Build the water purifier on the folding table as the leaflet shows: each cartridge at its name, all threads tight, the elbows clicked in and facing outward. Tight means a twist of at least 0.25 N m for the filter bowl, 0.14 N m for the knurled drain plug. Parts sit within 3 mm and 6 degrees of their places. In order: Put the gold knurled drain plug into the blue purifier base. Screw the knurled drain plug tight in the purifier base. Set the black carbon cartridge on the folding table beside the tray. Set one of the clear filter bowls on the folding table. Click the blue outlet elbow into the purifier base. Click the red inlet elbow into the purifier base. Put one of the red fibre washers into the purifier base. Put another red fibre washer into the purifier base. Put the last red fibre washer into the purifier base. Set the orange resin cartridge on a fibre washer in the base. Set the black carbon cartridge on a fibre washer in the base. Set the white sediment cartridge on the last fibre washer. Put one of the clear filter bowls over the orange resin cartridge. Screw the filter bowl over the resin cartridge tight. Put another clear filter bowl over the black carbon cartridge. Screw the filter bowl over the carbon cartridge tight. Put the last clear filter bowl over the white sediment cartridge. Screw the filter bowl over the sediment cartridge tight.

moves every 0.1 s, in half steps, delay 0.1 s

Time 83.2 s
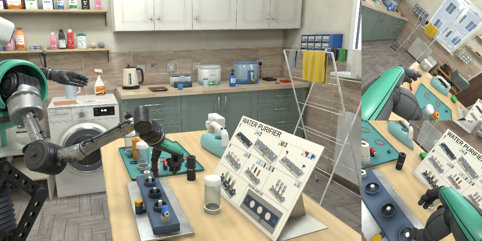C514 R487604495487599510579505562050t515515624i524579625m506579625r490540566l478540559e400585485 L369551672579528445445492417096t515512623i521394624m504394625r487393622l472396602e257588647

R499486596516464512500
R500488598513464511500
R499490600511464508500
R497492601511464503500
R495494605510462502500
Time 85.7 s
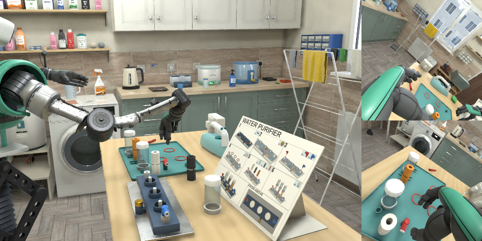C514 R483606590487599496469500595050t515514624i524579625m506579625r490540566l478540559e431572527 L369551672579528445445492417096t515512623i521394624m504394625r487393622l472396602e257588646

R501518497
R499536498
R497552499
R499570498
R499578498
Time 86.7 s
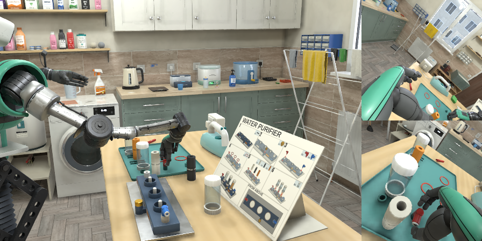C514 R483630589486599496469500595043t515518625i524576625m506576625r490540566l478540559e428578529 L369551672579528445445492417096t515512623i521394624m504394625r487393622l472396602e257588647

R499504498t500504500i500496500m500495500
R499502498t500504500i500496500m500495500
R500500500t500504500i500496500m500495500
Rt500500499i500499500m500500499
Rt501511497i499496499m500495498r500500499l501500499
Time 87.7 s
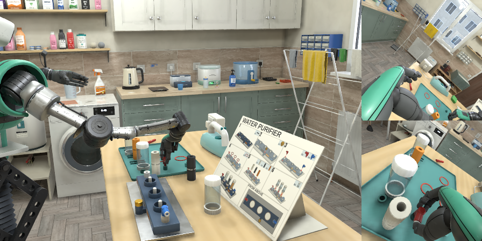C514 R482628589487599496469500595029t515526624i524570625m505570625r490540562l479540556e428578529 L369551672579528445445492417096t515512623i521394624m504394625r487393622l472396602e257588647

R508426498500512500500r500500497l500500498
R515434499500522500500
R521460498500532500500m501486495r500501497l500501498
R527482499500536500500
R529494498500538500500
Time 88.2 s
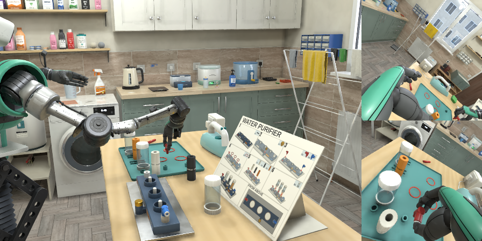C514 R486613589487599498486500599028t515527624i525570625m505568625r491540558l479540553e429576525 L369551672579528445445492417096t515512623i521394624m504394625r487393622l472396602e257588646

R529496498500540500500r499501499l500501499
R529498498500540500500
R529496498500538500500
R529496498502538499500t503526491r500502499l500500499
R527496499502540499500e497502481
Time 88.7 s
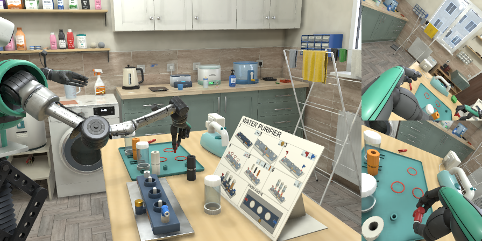C514 R494613589486599502522501598028t514527624i525570625m506569625r490541557l478542552e428577521 L369551672579528445445492417096t515512623i521394624m504394625r487393622l472396602e257588646

R527496499500540500500
R527496499500538500500
R526496498500538500500
R525496496500538500500
R522496495500540500500
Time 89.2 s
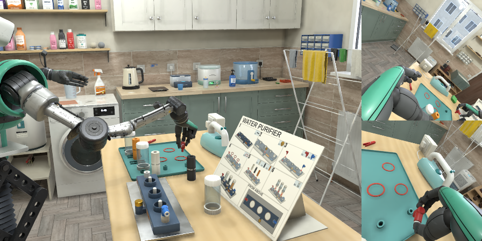C514 R501612589488599507554500584028t514527624i525570625m506569625r490543556l478541551e427577518 L369551672579528445445492417096t515512623i521394624m504394625r487393622l472396602e257588647

R518496495499540498500
R513496495499538498500
R512498493500538500500t504526491i496483495
R510498493502540499500
R504498491500540500500
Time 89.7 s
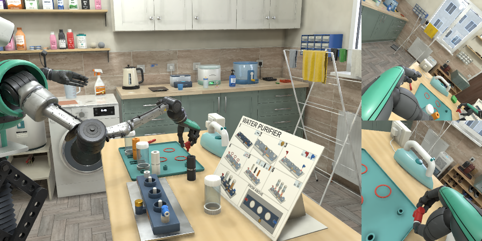C514 R505611588491599510578500563028t514526624i525570625m506568625r490543556l478541551e426578516 L369551672579528445445492417096t515512623i521394624m504394625r487393622l472396602e257588647

R502496490500538500500
R498498488500538500500
R495500487500538500500
R492500486500540500500
R490498485500540500500
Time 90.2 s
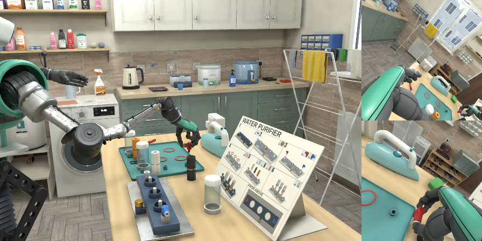C514 R506611584496599513596500528028t515526624i524570625m506568625r490543556l478541551e424581514 L369551672579528445445492417096t515512623i521394624m504394625r487393622l472396602e257588647

R485500485498538501500
R482498483498538501500
R481500481500538500500
R478500480501540502500
R474500480501540502500t502526492
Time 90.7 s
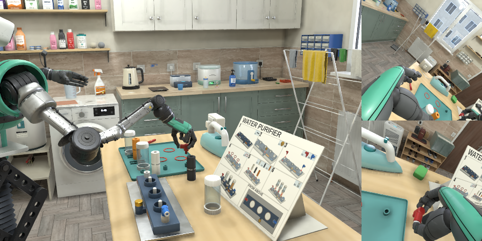C514 R502611580502599514600499493028t516526624i524570625m506568625r490543556l478541551e421584513 L369551672579528445445492417096t515512623i521394624m504394625r487393622l472396602e257588647

R470500477498538501500
R467502477498538501500
R465500476498538501500
R461502473499538503500
R458502472499538503500
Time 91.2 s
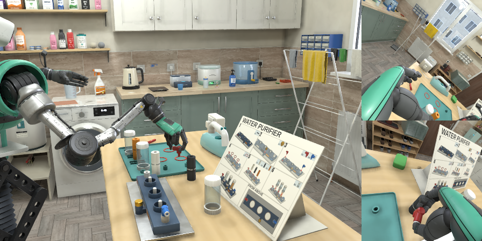C514 R494610574506599513591500458028t515526624i524570625m506568625r490543556l478541551e418588514 L369551672579528445445492417096t515512623i521394624m504394625r487393622l472396602e257588647

R458502472499540503500
R456502473498540501500
R456502473498538501500e489512501
R464502479501532502500e498500492
R471500484501526502500e535448454
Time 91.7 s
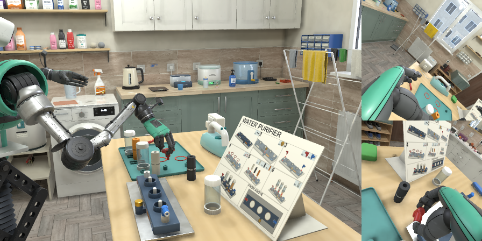C514 R483611566510599510571500429028t515526624i524570625m506568625r490543556l478541551e414593514 L369551672579528445445492417096t515512623i521394624m504394625r487393622l472396602e257588647

R472498485499524503500e566388424
R465500476499530503500e572360426
R459502470500536504500e556370452
R456502469500540504500e539394475
R457500471500540504500e526412486
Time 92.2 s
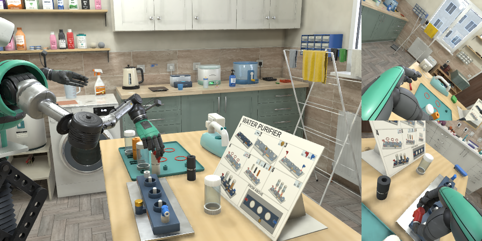C514 R474611561513599507549500413028t515526624i524570625m506568625r490543556l478541551e426569501 L369551672579528445445492417096t515512623i521394624m504394625r487393622l472396602e257588647

R461504473500536504500t501527491m501487495e517436493
R467508477499530503500e510460497
R481514485499518503500e504482500
R492520493e502492499
R497516499
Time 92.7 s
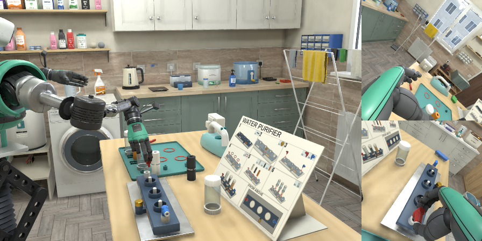C514 R466613555514599503525500403028t513526624i524570625m506568625r490543556l478541551e430554499 L369551672579528445445492417096t515512623i521394624m504394625r487393622l472396602e257588647

hold
R500500500501500502500
Rt504526491
hold
hold
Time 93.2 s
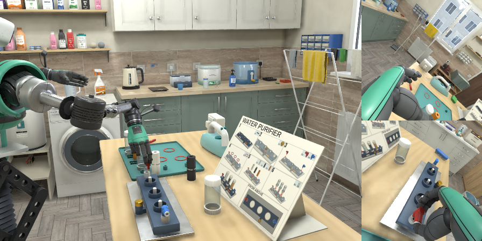C514 R466615555513599503525500403028t513526624i524570625m506568625r490543556l478541551e430554499 L369551672579528445445492417096t515512623i521394624m504394625r487393622l472396602e257588647

R498500501498504501500
R498502501496506502500e504504512
R496506502493508504500e511492521
R496506502491512505500e516478526
R497508499492512506500e514480522
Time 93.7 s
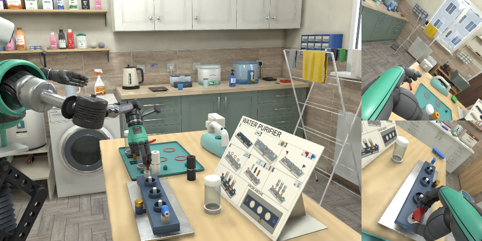C514 R465616555511599499521497402028t514526624i524570625m506568625r490543556l478541551e431554501 L369551672579528445445492417096t515512623i521394624m504394625r487393622l472396602e257588647

R497510499496508505500e508492516
R497518499e503504510
R500520500e501508506
R500520500500500500500t505526492e501506506
R500520500
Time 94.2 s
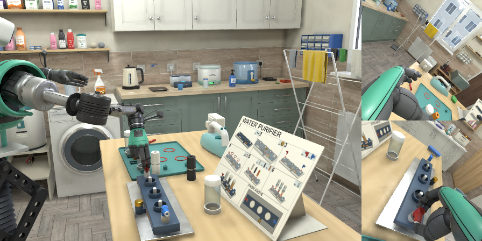C514 R465620555509600496516494401028t514526624i524569625m506568625r490543556l478541551e433552505 L369551672579528445445492417096t515512623i521394624m504394625r487393622l472396602e257588647

R500512500
R500506500
hold
R500506500
hold
Rt502527491
R500506500500498500500
R500506500500494500500
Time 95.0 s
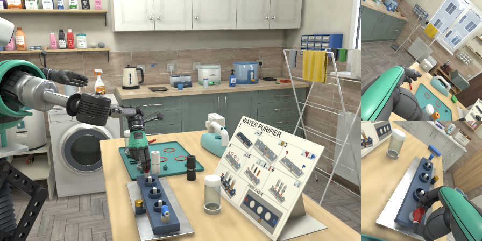C514 R465621555509600496516494401028t516525624i524569625m506568625r490543556l478541551e433553505 L369551672579528445445492417096t515512623i521394624m504394625r487393622l472396602e257588647

R499504498500490500500
R499504498501490502500
R499504498501492502500
hold
R500504500500498500500
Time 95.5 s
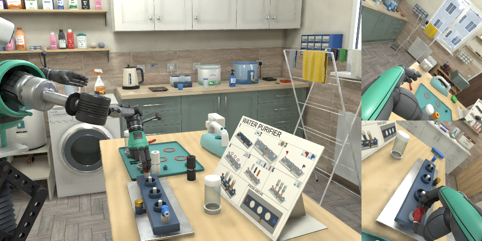C514 R465621555509600496522494403028t516525624i524569625m506568625r490543556l478541551e433552504 L369551672579528445445492417096t515512623i521394624m504394625r487393622l472396602e257588647

hold
hold
R500508500500498500500
R500512500
R500514500
R500516500
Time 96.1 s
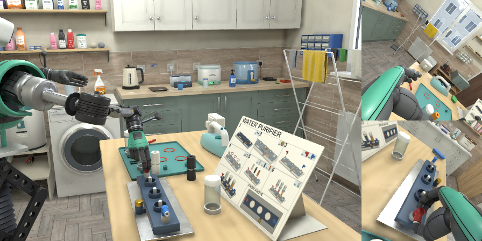C514 R465621555510599496524494403028t516525624i524569625m506568625r490543556l478541551e433552504 L369551672579528445445492417096t515512623i521394624m504394625r487393622l472396602e257588647

R500518500
Rt501527491m500488496
R502518499
hold
R499518498499498503500t503528490i498487496m500487495
hold
R501516497
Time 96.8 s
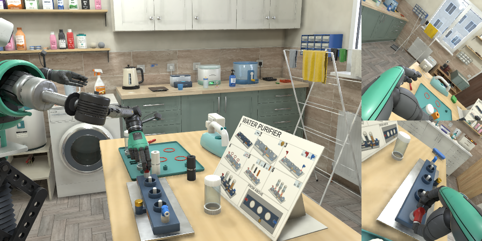C514 R465622555510599496524494403028t515525624i524569625m506568625r490543556l478541551e433553504 L368551672579528445445492417096t515512623i521394624m504394625r487393622l472396602e257588647

R501510497
R501506497
R501502497
R501498497
R501496497
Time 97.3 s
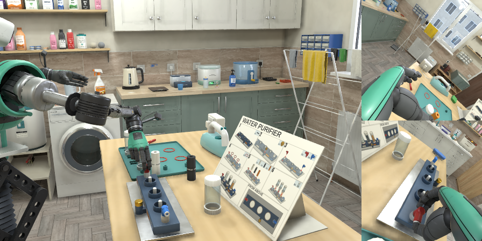C514 R465622556509600496524494403028t516526624i525570625m506568625r490543556l478541551e433553504 L369551672579528445445492417096t515512623i521394624m504394625r487393622l472396602e257588647

R501494497
hold
hold
R499492498
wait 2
R499494498t501514497i499493499m500493498
R501498497t500501500i500500501m500499500
Rt500499500i500501500m500501500
Rt500499500i500502500m500502500
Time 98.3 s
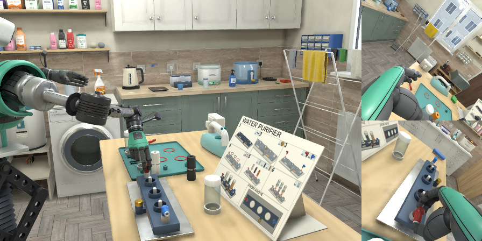C514 R465621555509600496524494403030t516524624i525570625m506568625r490543556l478541551e433552504 L369551672579528445445492417096t515512623i521394624m504394625r487393622l472396602e257588647

R500500500t500499499i500502499m500503499
Ri500503500m500503500
Rt500492500i499508500m500508500r500499504l500500502
Rt500490500m500508500l500499503
Rt499493500i499504500m500506500r500498507l501498506
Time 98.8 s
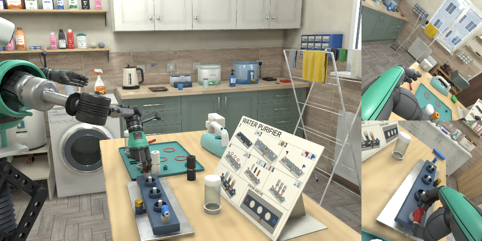C514 R465621555509600496524494403037t516521624i525574625m506572625r490543556l478541551e433552504 L369551672579528445445492417096t515512623i521394624m504394625r487393622l472396602e257588647

Rt499498500
R500492500r500500503l500500503
R500482500r500500502l500500502
R500464500t500501500r500500502
R500450500
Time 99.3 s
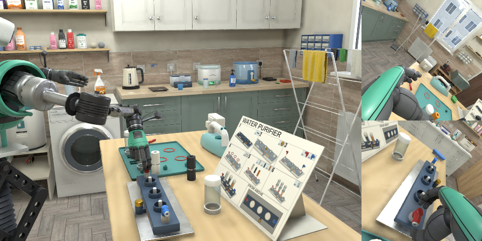C514 R465620555509600496524494403051t515513624i524579625m506579625r490541564l478540558e433552504 L369551672579528445445492417096t515512623i521394624m504394625r487393622l472396602e257588647

R500446500r500499501l501500501e503470496
R498454501e504464500
R502462504502498499500e504466498
R502466504e504470500
R502466504e503468501 Le500502500
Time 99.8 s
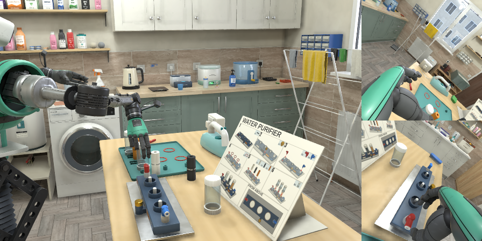C514 R465608556510599496525494403050t515514624i524579625m506579625r490540566l479539559e433545502 L369551672579528445445492417096t515512623i521394624m504394625r487393622l472396602e257588647

R505466509501496502500t500497500i500503500m500503500e505470504
R522472529504486498500t500492500i500508500m500508500e508478516
R540480554506474494500e511484530
R551496570507466492500
R554508576507464492500
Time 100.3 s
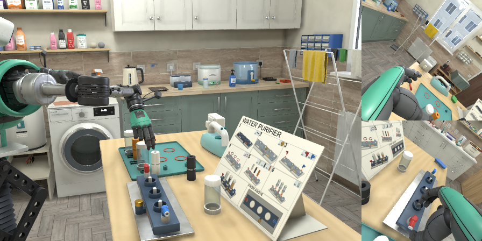C514 R470600562511599500535496406063t515508624i524586625m506586625r490540566l479539559e435538506 L369551672579528445445492417096t515512623i521394624m504394625r487393622l472396602e257588646

R554514576507464492500
R553514574508464489500
R552516572509464491500
R547520572505464493500e507498539
R545520571503462494500e507498544
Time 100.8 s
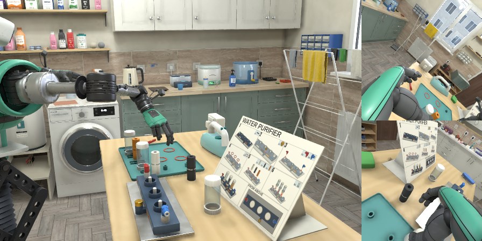C514 R484604582516598510562498422066t515506624i524587625m506587625r490540566l479539559e438538516 L369551672579528445445492417096t515512623i521394624m504394625r487393622l472396602e257588646

R540520571502462495500e505502538
R536524567501462497500e505504543
R530526565498464501500
R526528561496464502500
R520528559494464501500
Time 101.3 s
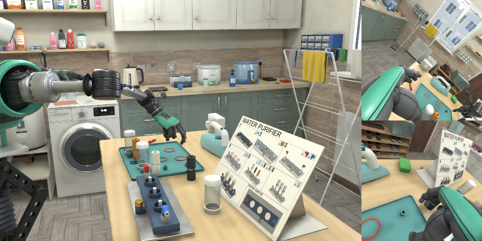C514 R494610600514598515584496446066t515506624i524587625m506587625r490540566l479539559e439538528 L369551672579528445445492417096t515512623i521394624m504394625r487393622l472396602e257588647

R515530558492464502500
R511532555489464506500
R508532553489464506500
R507532551488466504500
R505534552487466505500
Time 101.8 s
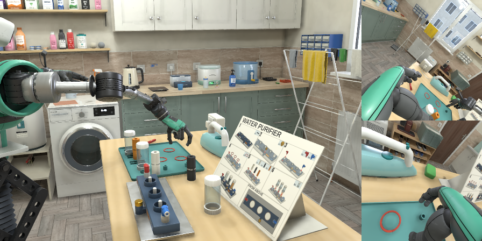C514 R498617614506599509597497476066t515506624i524587625m506587625r490540566l479539559e438541541 L369551672579528445445492417096t515512623i521394624m504394625r487393622l472396602e257588647

R507534551487468505500
R504540541491474505500
R502546526495482503500
R502542512498490501500
R500530504
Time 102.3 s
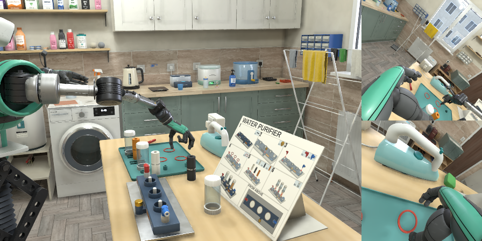C514 R499627625500600500600500501066t515506624i524587625m506587625r490540566l479539559e435548554 L369551672579528445445492417096t515512623i521394624m504394625r487393622l472396602e257588647

hold
R499504498
hold
hold
R497508499e499496507
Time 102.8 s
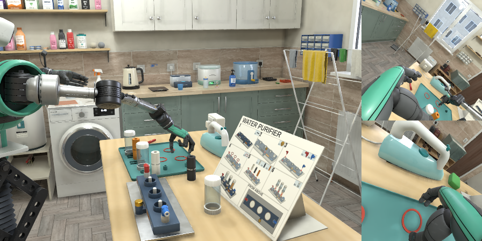C514 R499631625500600500600500503066t515506624i524587625m506587625r490540566l479539559e434550555 L369551672579528445445492417096t515512623i521394624m504394625r487393622l472396602e257588647

R496518497e498502508
R497524499
R496528497
R497524499
R500518500t500505500i500496500m500497500
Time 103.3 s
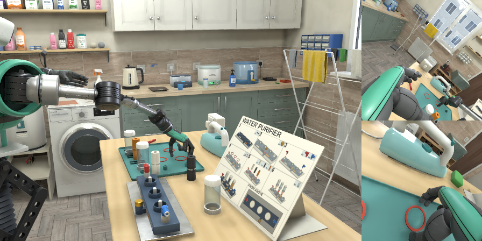C514 R498636625500600500600500503066t515506624i524587625m506587625r490540566l479539559e433552557 L369551672579528445445492417096t515512623i521394624m504394625r487393622l472396602e257588646

R500510500t500507500i500494500m500495500
R499504498500498500500t500507500
Rt500505500i500495500m500495500
R497504499498500501500t500504500i500495500
Rt500504500i500495500
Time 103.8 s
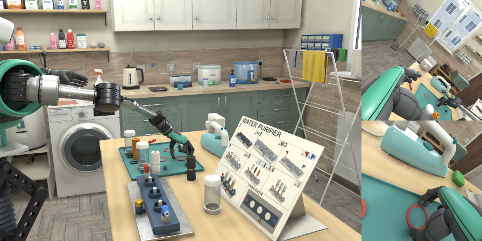C514 R499638625501600500600499504054t515514624i524580625m506585625r490540566l479539559e433553557 L369551672579528445445492417096t515512623i521394624m504394625r487393622l472396602e257588646

Ri500495500m500496500
Rt500504500i499500500m500496500
Rm500496500
Rt500502500i500498500m500500501
R500504500t501506500i500495500m500498500r500500499l500500499
Rr500500497l500500498
Rt501508500m500497500l500500497
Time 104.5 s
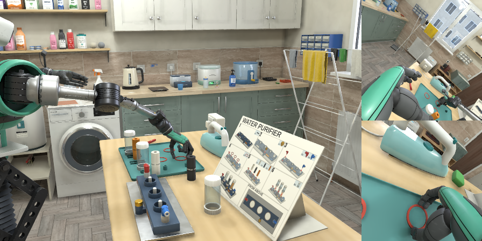C514 R498638625500600500600500503048t515516624i524578625m506580625r490540565l479539559e432553558 L369551672579528445445492417096t515512623i521394624m504394625r487393622l472396602e257588646

R500502500t501508499i499496499m500496499r500500497
R499494498r500501498l500501498
R497482499t500507499i500495500m500495500r500501498l500501498
R500458500t500507499i500496500m500495500r500501498l500501498
R500436500t500508499i500495500m500495499r500501497l500501498
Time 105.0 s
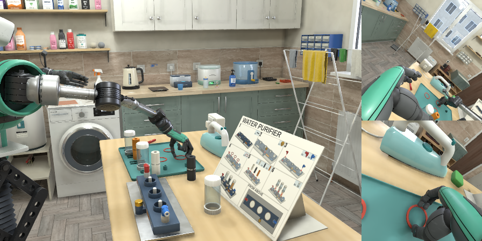C514 R498635625500600499600500503041t515520624i524575625m506578625r490541561l479540555e433552557 L369551672579528445445492417096t515512623i521394624m504394625r487393622l472396602e257588646

R499414494502502499500t501510498m500494498l500501498
R497408481503502501500t501511498i499495499r500501498l500501498e519446451
R494422451507504501500r499501498
R492448421513506500500l500500499
R490470401518506500500
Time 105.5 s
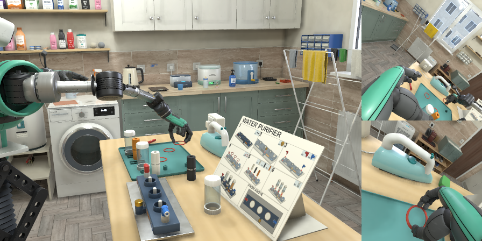C514 R498615619501600503600499501041t515520624i524574625m506577625r490542557l478542552e438541545 L369551672579528445445492417096t515512623i521394624m504394625r487393622l472396602e257588647

R490482392519506501500m500494499r500501499l500500499
R488488388519508501500
R487490391519508501500
R488492393519508501500
R488492393516508500500
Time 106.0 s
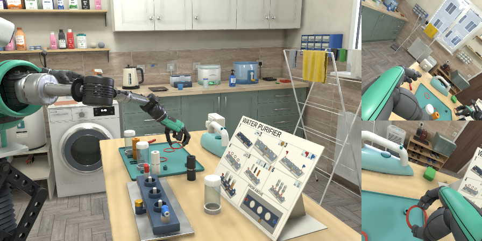C514 R495611592502598520600499494041t515520624i523574625m506577625r490543556l478542551e436540510 L369551672579528445445492417096t515512623i521394624m504394625r487393622l472396602e257588647

R488494393513506500500
R488494393512506501500
R488496393508508502500e434516415
R489498395505508502500
R490500396503508501500
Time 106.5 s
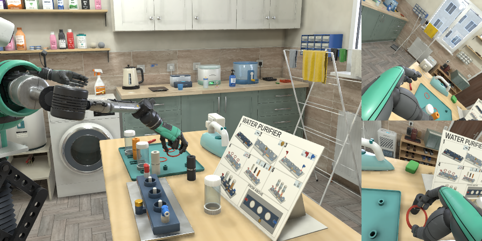C514 R492609564504595530599500487041t515520624i523574625m506577625r490543556l478542551e422543484 L369551672579528445445492417096t515512623i521394624m504394625r487393622l472396602e257588647

R489502395498508501500
R488502396495506503500
R489504397493506504500e439504458
R490506396490508503500e445504464
R491508398488508504500e449498473
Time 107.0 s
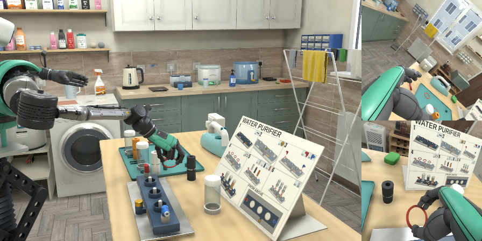C514 R489610537505596527598501481041t515520624i523574625m506577625r490543556l478542551e405545469 L369551672579528445445492417096t515512623i521394624m504394625r487393622l472396602e257588647

R489508399484508504500e456490476
R489510399482508505500e460490480
R489510399480508504500e464486483
R489512399480508504500e465488485
R490510401482508505500e468488487
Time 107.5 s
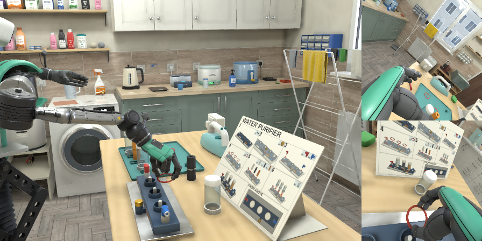C514 R486612510503599512597501474041t515520624i523574625m506577625r490543556l478542551e393543463 L369551672579528445445492417096t515512623i521394624m504394625r487393622l472396602e257588647

R491514403482506505500
R493522422486506503500
R494534446490504503500
R498534474494502501500
R500526491
